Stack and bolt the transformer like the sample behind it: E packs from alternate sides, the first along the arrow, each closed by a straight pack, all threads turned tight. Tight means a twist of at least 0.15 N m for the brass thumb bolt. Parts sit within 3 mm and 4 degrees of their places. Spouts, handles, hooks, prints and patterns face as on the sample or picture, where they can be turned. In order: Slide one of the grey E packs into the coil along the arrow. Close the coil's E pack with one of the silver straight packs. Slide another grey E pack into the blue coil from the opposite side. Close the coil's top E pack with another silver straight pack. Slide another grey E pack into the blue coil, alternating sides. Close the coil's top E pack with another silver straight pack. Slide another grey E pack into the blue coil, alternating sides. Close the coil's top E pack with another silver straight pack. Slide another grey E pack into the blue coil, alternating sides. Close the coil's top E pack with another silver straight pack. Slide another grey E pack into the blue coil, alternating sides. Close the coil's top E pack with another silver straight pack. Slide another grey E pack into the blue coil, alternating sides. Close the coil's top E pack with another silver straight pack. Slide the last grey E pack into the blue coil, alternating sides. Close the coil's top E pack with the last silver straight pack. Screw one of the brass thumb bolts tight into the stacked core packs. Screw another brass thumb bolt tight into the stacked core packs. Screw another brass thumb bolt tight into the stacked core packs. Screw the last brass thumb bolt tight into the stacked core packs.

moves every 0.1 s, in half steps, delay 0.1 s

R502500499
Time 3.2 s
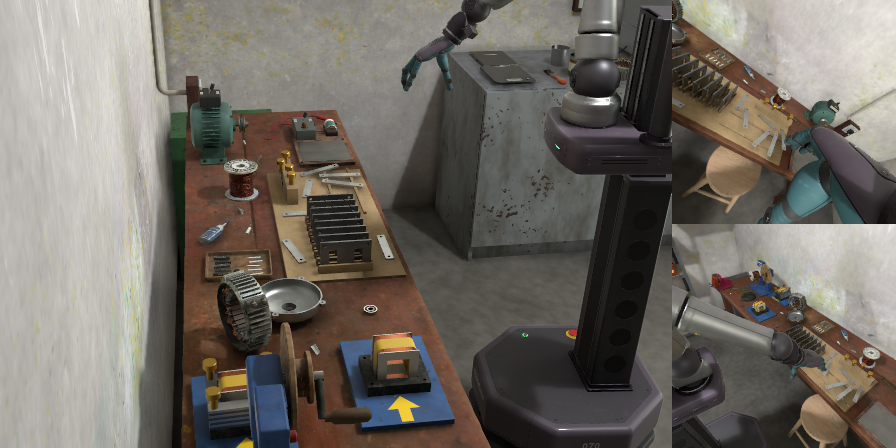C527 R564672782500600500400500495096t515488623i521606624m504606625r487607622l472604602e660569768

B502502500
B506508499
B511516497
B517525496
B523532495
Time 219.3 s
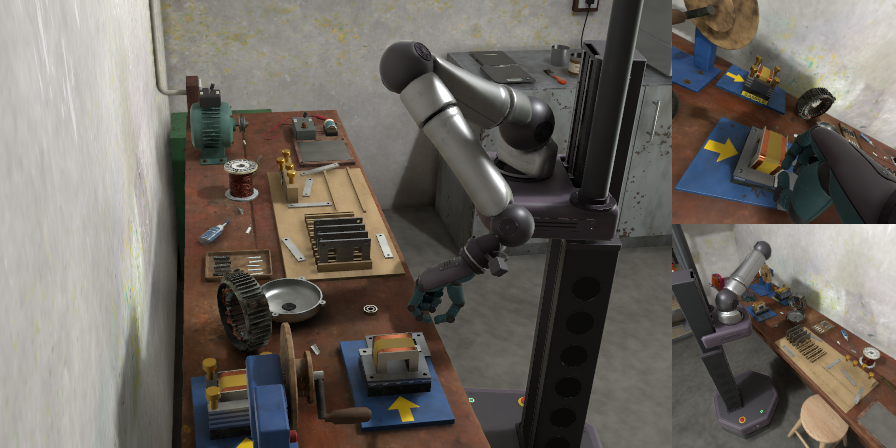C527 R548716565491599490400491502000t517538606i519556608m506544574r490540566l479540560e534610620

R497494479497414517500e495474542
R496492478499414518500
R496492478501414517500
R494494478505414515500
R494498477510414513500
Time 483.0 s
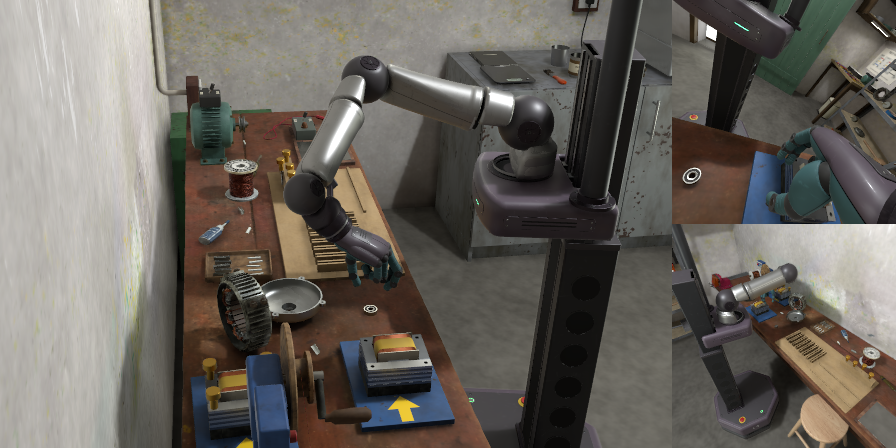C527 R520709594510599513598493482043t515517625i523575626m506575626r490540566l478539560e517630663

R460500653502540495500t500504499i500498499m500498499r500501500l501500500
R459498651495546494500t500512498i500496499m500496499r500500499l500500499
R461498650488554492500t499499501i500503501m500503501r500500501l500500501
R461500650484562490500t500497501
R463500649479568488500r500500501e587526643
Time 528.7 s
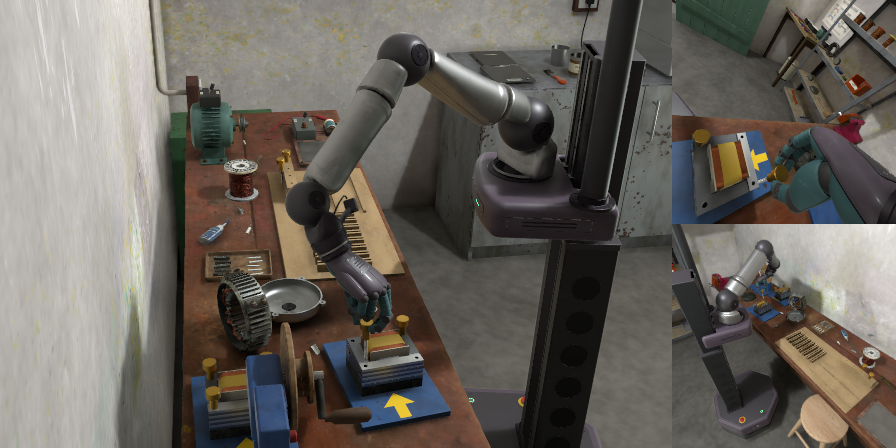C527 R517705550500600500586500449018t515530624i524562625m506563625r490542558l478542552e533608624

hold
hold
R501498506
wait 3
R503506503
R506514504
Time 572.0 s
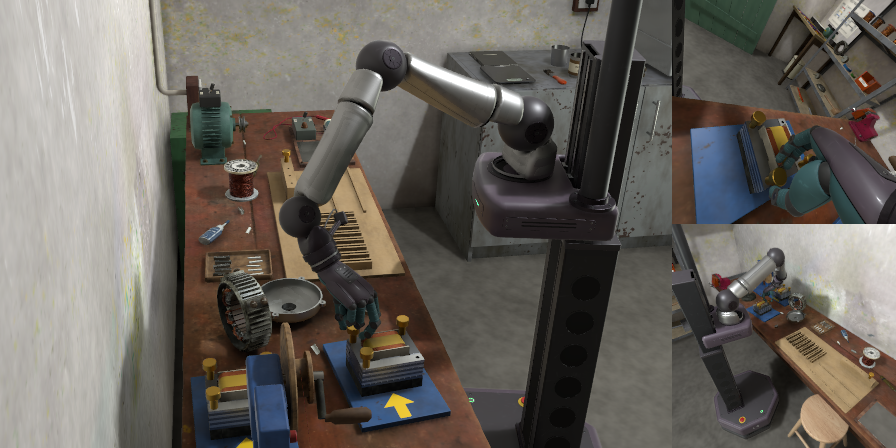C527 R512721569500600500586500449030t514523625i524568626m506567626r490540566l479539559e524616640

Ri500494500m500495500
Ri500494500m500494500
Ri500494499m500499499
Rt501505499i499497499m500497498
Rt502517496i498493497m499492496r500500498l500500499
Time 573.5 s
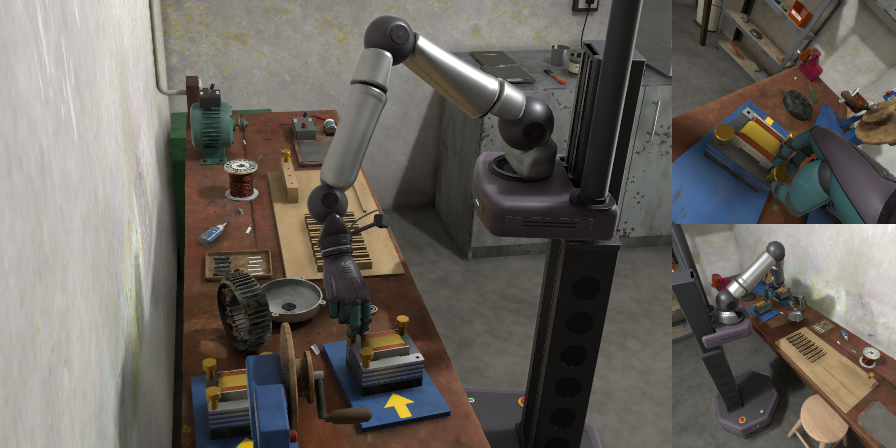C527 R512721569500600500527500404013t515530623i525558625m503556624r490541558l479541552e528605648

R502498504500600500500
R503498503498598501500i495481492r500501499l500501499
R503498503498598501500
R503498503500598500500e517486461
R503498503500600500500i494481491r499501499
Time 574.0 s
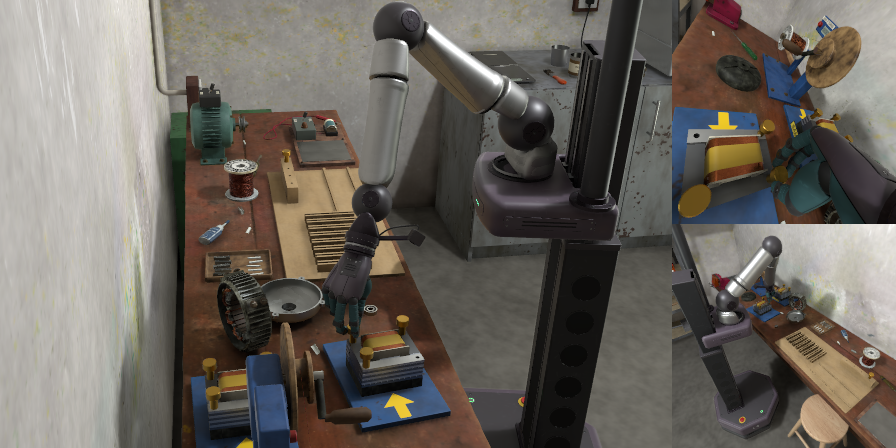C527 R512721569500600499453499412013t515530623i526558625m503556624r490542556l478542551e532599648

R505498502500600500500
R505498502500600500500
R503498503500598500500e513508428
R503498503502598499500
R503498503502600499500
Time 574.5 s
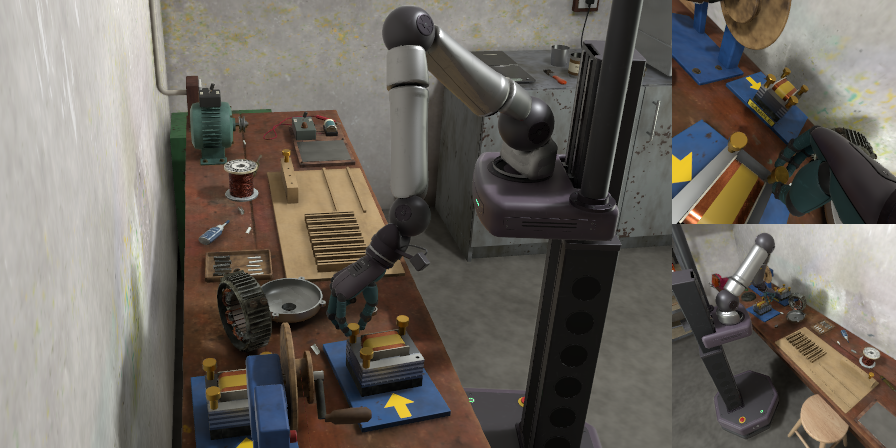C527 R512721569500600499405499469014t512530623i522559625m503557625r490542556l478542551e536598635

R503498503502600499500
R503498503502596499500
R504498505502576499500m502481490r500501500
R507498506500556500500
R507498506500540500500t514533486i498482492m500479489
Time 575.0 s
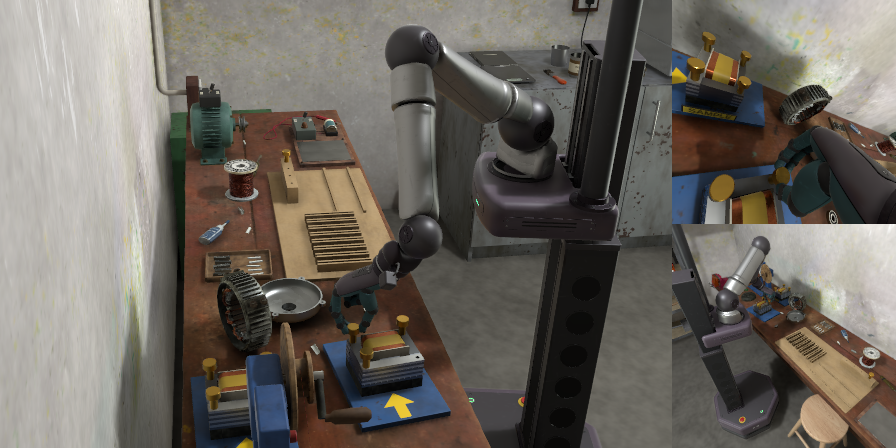C527 R511721569500600500407500536014t508530623i522558625m508560625r490543556l478542551e537603622

R507498501500534500500t514534485m496481490
R506498499499532498500
R504498500499536498500t516533485m497480489
R504498500499556498500
R504498500499574498500t519533485m496478488
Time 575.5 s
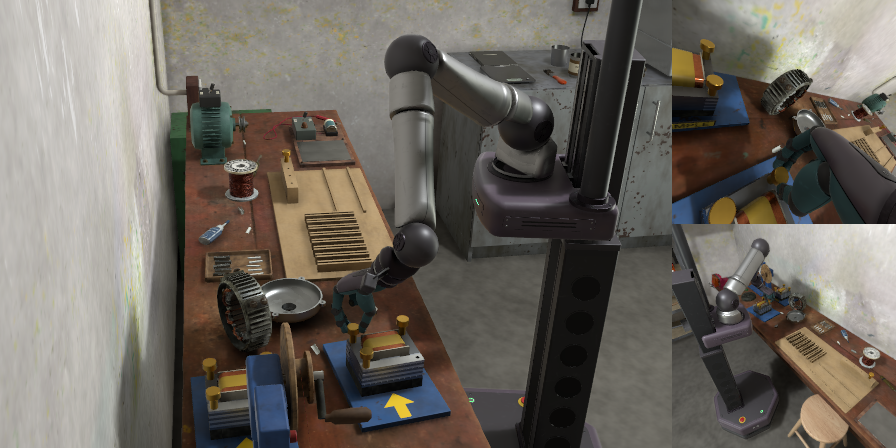C527 R511721570499600500421499561012t506531622i525556624m510561625r490543556l478542551e537607619

R506498499499570498500
R506498499499554498500t521533484m494477487
R503498503500500500500t522533484i495483492
Rt523533484
hold
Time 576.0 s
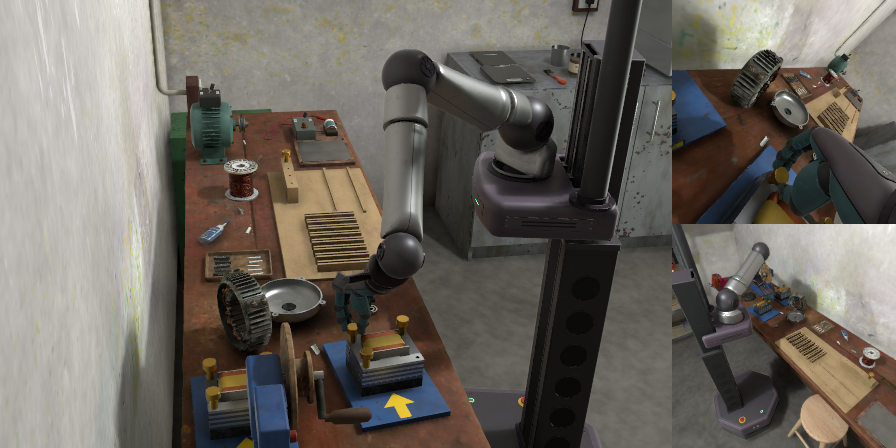C527 R511721570499600501444499583012t506531622i525556624m509560625r490543556l478542551e536613615

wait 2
R501498502500500500500
Rt522534484i495481491m496477487
hold
R501498502
Rt520534483i490480489m498480488
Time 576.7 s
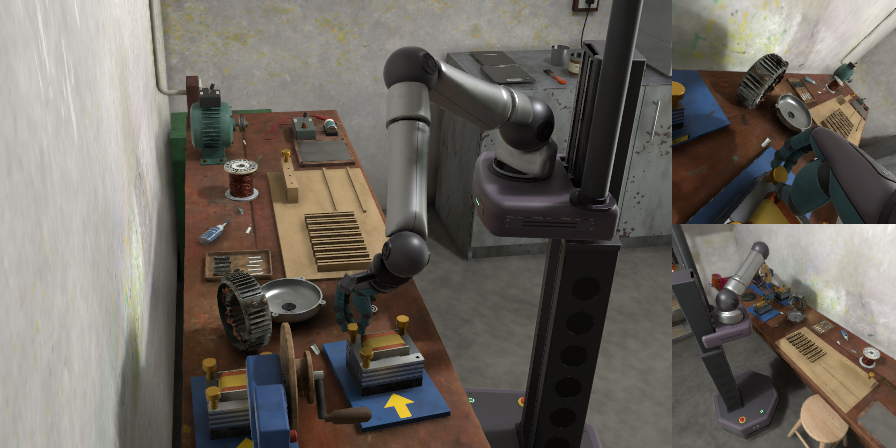C527 R512721570499600501441498580011t510531623i529555624m507558624r490543556l478542551e536612615

Ri489479488m499482489
Rt518534484i490478488m499482490
Rt511517495i496489496m500491496
Rt502500500i503499500m502500500
Rt502498500i503501500m502502500
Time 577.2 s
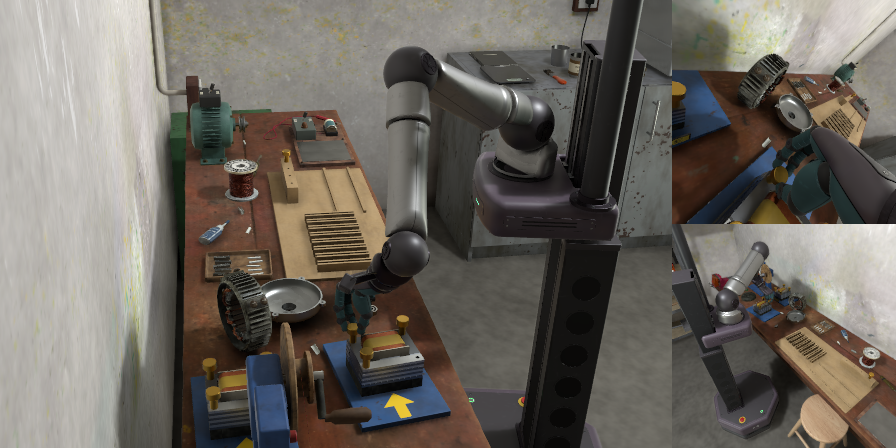C527 R512721570499600501440498580011t508531623i526557625m504557624r490543556l478542551e536611615

Rt502496500i503504500m501504500
Rt504490500i503514499m501513500r500498502l500499502
Rt506488501i499516500m501516500r500498504
Rt505493501i496511500m501512500r500498507l501498505
Rt503499501i496504501m500504500l501499503
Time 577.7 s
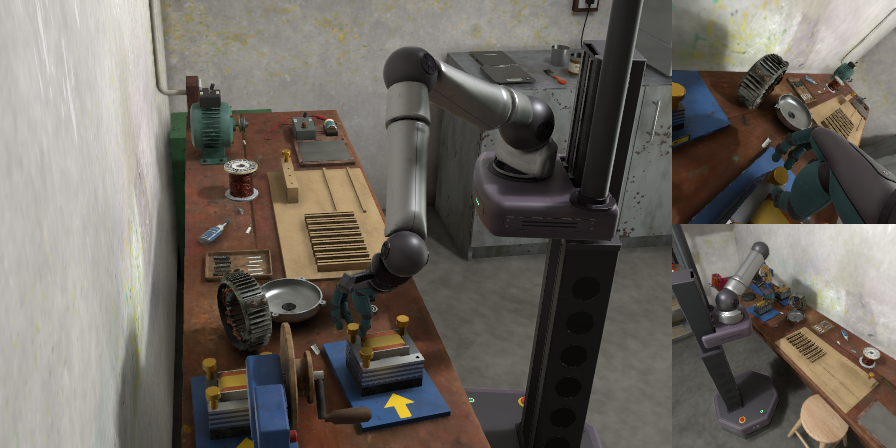C527 R511721570499600501441499581034t512521623i531569624m506570625r490541558l478541552e536612615

Rt501502501i496500501m500499501r500500502l501498503
Rr500500502l501498503
Rt500502500i498500500r500500502
Ri499500500r500500502l500500502
Rt501502500r500500502
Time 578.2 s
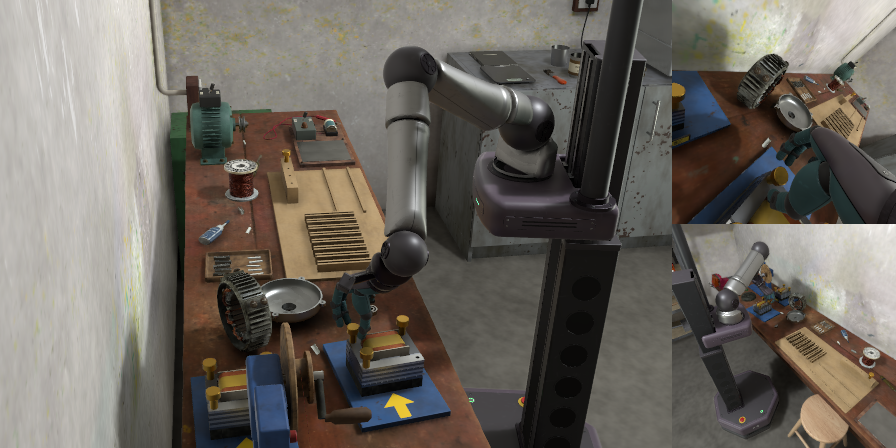C527 R511721570499600501441499581038t515520624i524573625m507573626r490540565l479538558e536612615

Rt500499500i500501500m500501500l500501501
R503490501
R501474502t500499500
R498452519
R494434545
R488438580
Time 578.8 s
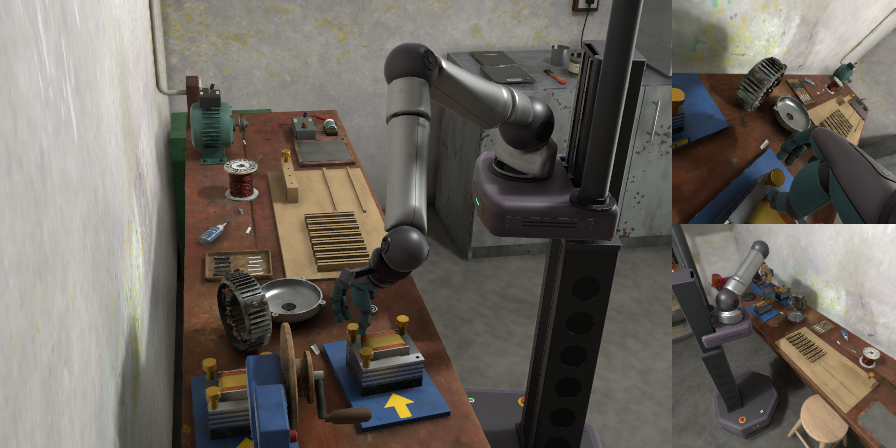C527 R511717571499600501441499581039t515520624i524574625m507574626r490540566l479539559e537609617

R481460612500502500500
R477482636501504502500
R476494643503506501500
R476498645503506503500
R477500642502504504500
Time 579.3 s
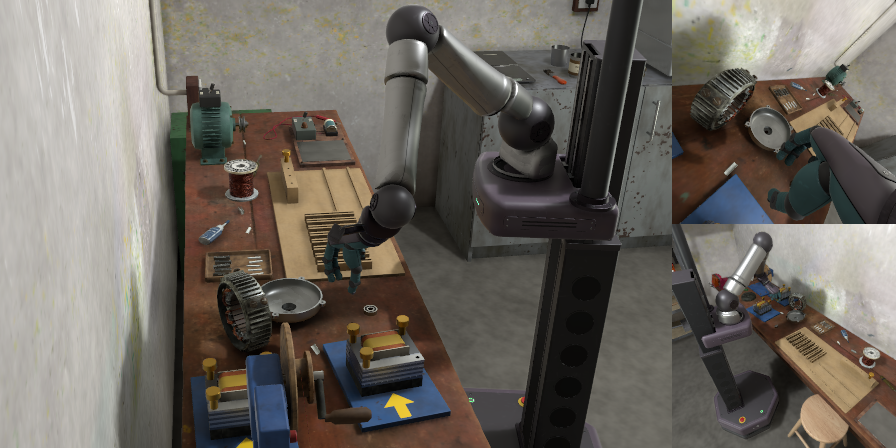C527 R506709595498600501442498582039t515520624i524574625m507574626r490540566l479539559e538596634

R478500644501504506500
R476500645501502506500
R476498645502500508500
R476500645500498509500
R477498647498496510500
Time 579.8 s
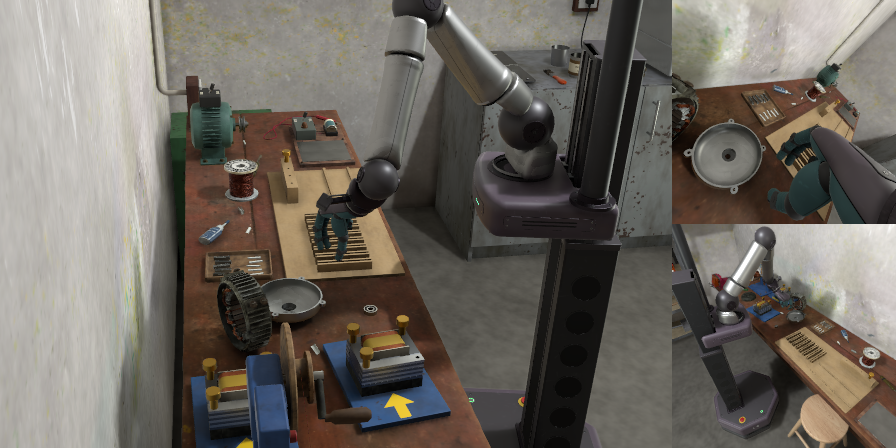C527 R500710627494600502444495583039t515520624i524574625m507574626r490540566l479539559e542588651

R478500649496492511500
R478500649496488511500
R478500649494486511500
R476498650494482511500
R477500651494480511500
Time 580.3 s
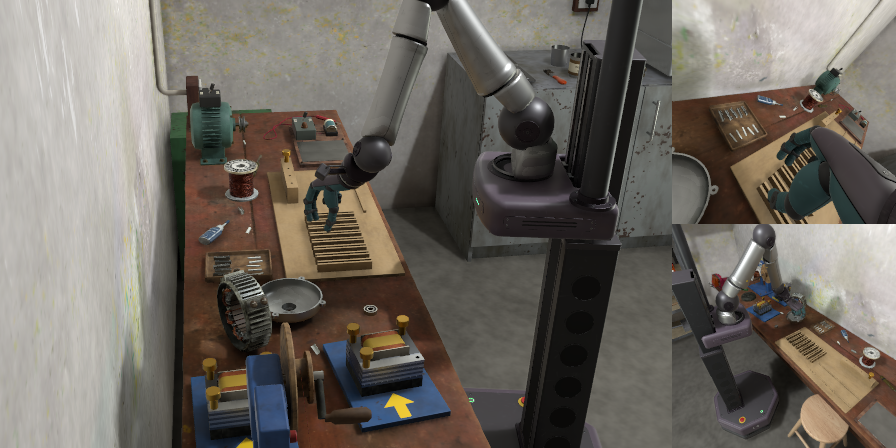C527 R494710659486599498439493579039t515520624i524574625m507574626r490540566l479539559e549582667

R478500653496478511500e533502595
R478500653495478509500e537512609
R476498654496478506500e541518613
R476498654498478505500
R475500652499478503500
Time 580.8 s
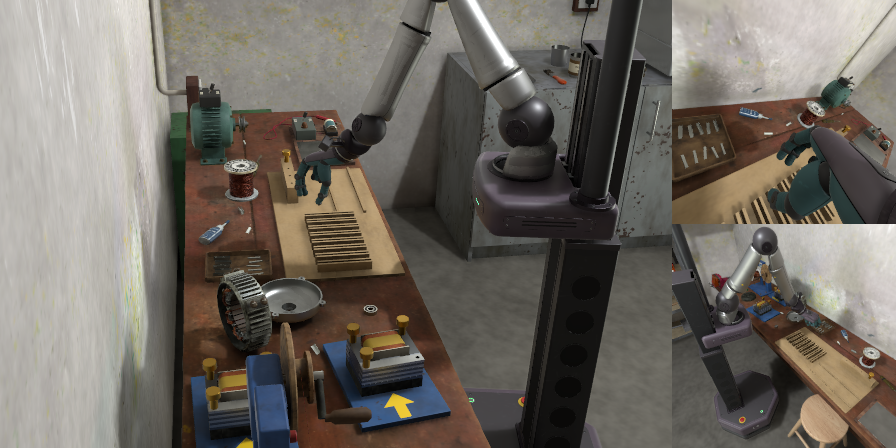C527 R487710693481598491428492569039t515520624i524574625m507574626r490540566l479539559e556583688

R473500653500480500500
R473498653503484497500
R473498651505488496500
R472498649506490493500
R472498649507492490500
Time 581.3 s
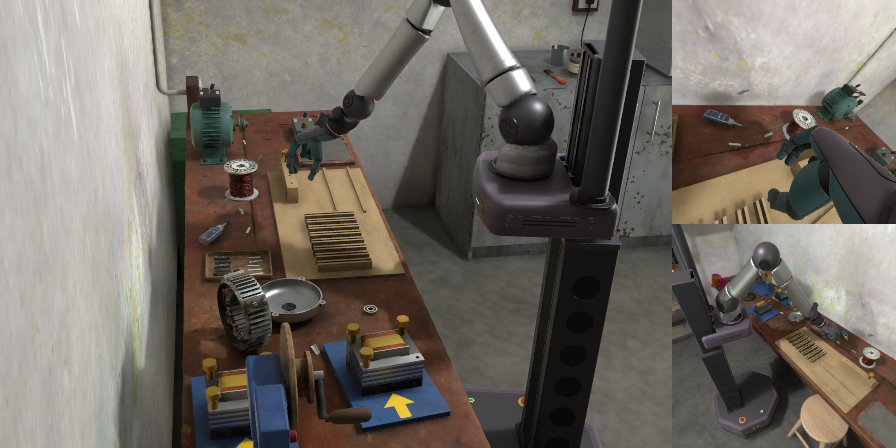C527 R481710727484598489419493558039t515520624i524574625m507574626r490540566l479539559e564590708

R474498649508496490500
R473498647508498490500
R472498645510500489500
R472498645510500489500
R472498645508500490500
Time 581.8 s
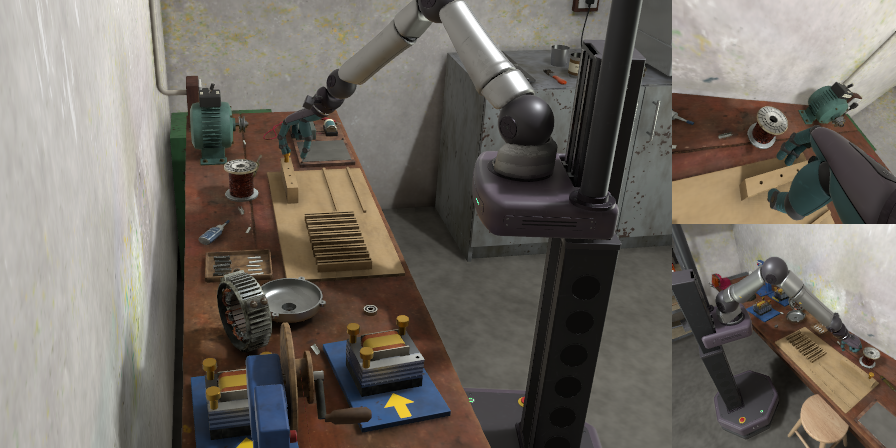C527 R474711761492599493416497554039t515520624i524574625m507574626r490540566l479539559e559602716

R473500642508500490500
R477512627
R480530604506500495500
R489540571
R494538536
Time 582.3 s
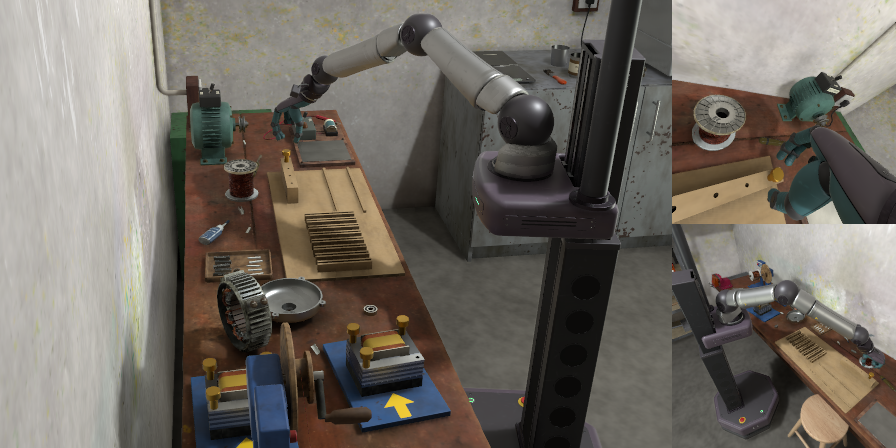C527 R468714791500600498416501554039t515520624i524574625m507574626r490540566l479539559e551624723

R499526512
hold
hold
hold
hold
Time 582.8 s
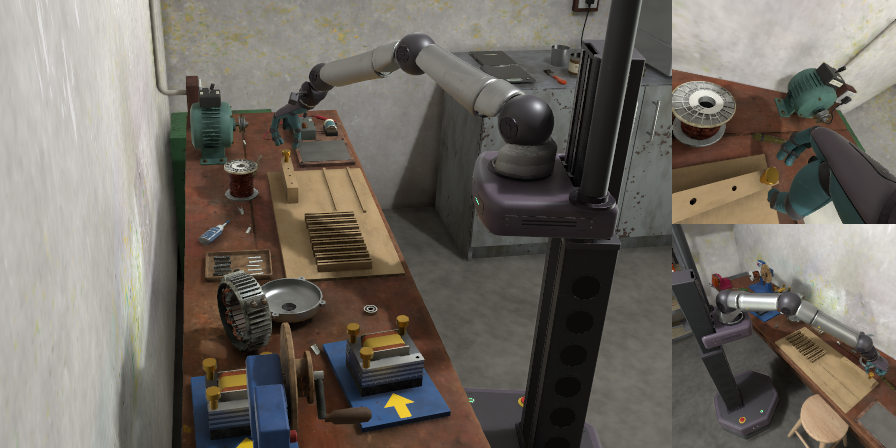C527 R467720795500600499416501554039t515520624i524574625m507574626r490540566l479539559e549634725

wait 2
R500496496
hold
R502496495
hold
R503498497
hold
